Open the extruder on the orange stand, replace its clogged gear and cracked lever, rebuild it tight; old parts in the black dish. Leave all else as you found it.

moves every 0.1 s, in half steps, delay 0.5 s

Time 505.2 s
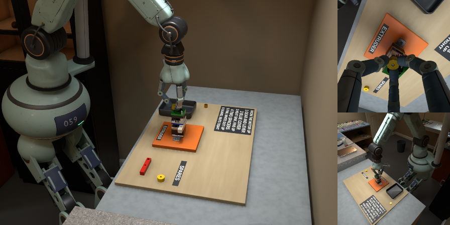C529 R500641522501600499600499492016t500483647i513507646m487508647e437522542

R498498499499386502500
R498498499500386500500m513490492
R498498499500388500500
R498500499500388500500
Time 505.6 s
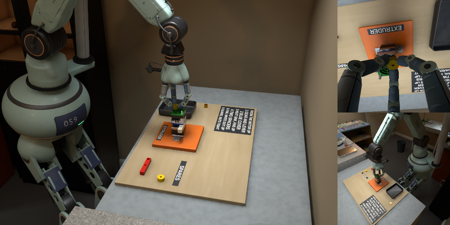C529 R500641522501600500572500569016t500483647i513508646m486508647e437522543

R498498499502390501500
R498498499501396503500
R498500499500436500500
R500498500500476500500
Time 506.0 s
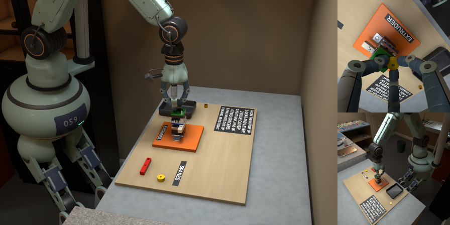C529 R500641522501600499494501600016t500483647i513508646m486508647e437522543

R500498500500496500500
hold
Rt500509496i492493495m510493494
Rt500507497i494495496m508495496
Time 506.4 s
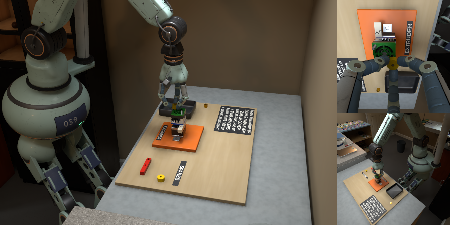C529 R500641522500600500429500570016t500483647i513508646m486508647e437522542

R500500500500504500500t500502499i498498499m503498499
R500500500500508500500t500499500i501501500m499500500
R500500500500518500500t500497500i502502500m497501500
R500500500500532500500t500495500i504503500m496502500
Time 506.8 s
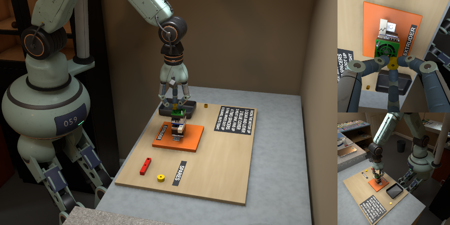C529 R500641522500600500416501555016t500483647i513508646m486508647e437522542

R500500500498564499500i503502500
R500500500498596499500t500499500i503502500
R500500500500610500500i502501500
R500500500500612500500
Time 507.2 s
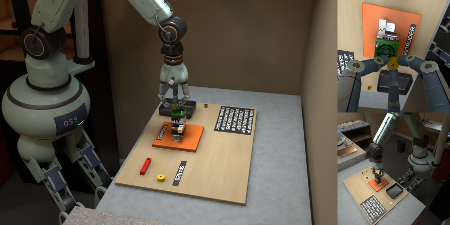C529 R500641522501600500419501559019t500481647i514508647m484509647e437522542

R500500500500612500500i501500500m500501499
R500500500501612498500
R500500500499612497500
R500500500500614500500
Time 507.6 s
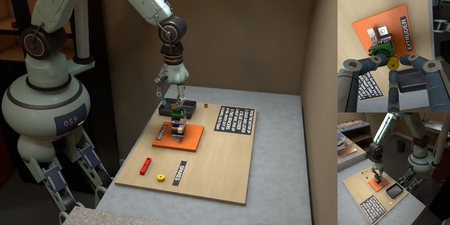C529 R500641522501600499463501593027t500477647i518511647m481510647e436521543

R500500500500612500500
R500502500500610500500
R500500500500614500500
R500500500500614500500
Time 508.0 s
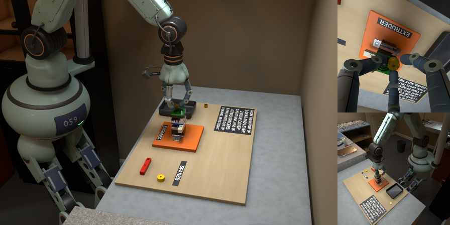C529 R500641522501600499545500589028t500478647i519511647m481511646e436521542

R500500500499612497500
R500500500499614497500
R500500500500612500500
R500500500500614500500
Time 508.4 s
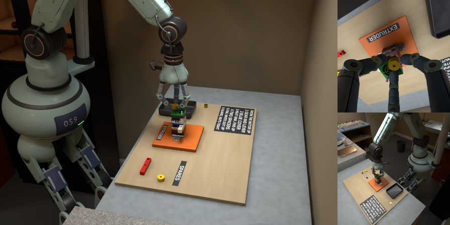C529 R500641522500600499597500523028t500478647i519511647m481511646e437522543

R500500500501614498500
R500500500499612497500
R500500500500612500500
R500500500500612500500
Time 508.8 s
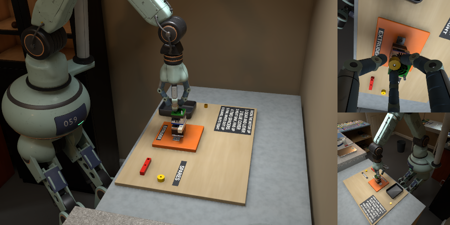C529 R500641522501600499581499442028t500478647i519511647m481511646e436521543

R500500500498612499500
R500500500499612497500
R500500500501614498500
R500500500500612500500
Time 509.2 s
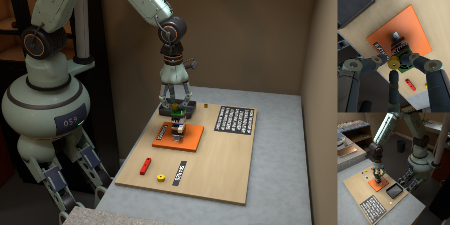C529 R500641522501600499509499400028t500478647i519511647m481511646e436521543

R500500500500614500500
R500500500501604498500
R500500500500564500500
R500500500500522500500
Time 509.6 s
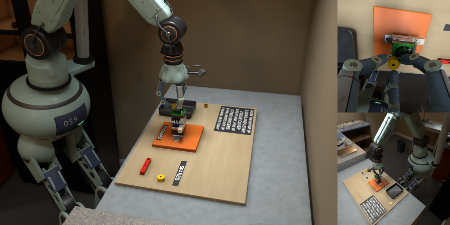C529 R500641522501600499431500428028t500478647i519511647m481511646e436521543

hold
hold
R500500500500496500500t500506499i496497500m504498500
R500500500500492500500
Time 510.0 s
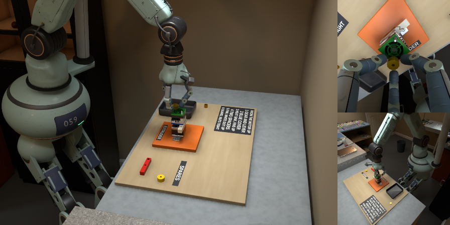C529 R500641522501600500400501498028t500478647i519511647m481511646e436521542

R500500500500482500500t500506500i496497500m504497500
R500500500499468502500t500499500i495498500m504497500
R500500500499436502500t500501500i499500500m500499500
R500500500500404500500t500506497i495497497m505498497
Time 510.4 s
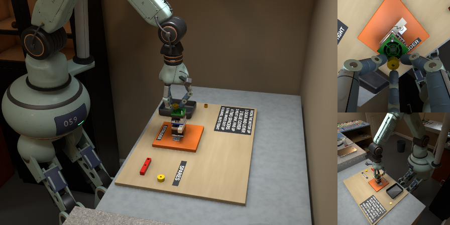C529 R500641522501600500400501502027t500478647i519511647m481511646e436521542

R500500500500388500500t500511495i491493494m510496494
R498500499500386500500t500513494i487490492m513494493
R499498497500388500500t500512495i488491493
R501498498499388502500t500511495
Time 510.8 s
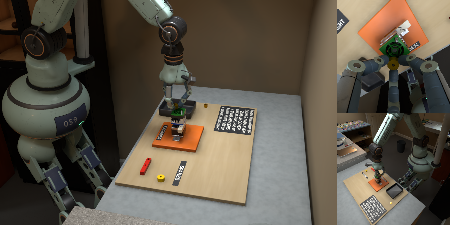C529 R500641522500600499402500482020t500481647i514509647m485508647e437522542

R501498498499388502500
R501498498502388501500i489491493
R501498498502386501500
R501498498500386500500
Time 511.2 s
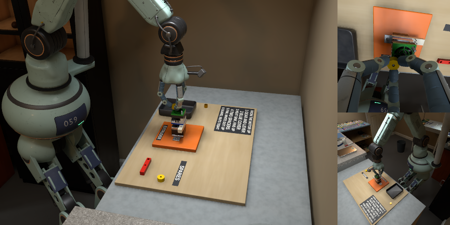C529 R500641522501600499448500415016t500483646i513508646m486508645e437522543

R500498500500388500500
R500498500499386502500
R501498498499388502500
R500498500500390500500
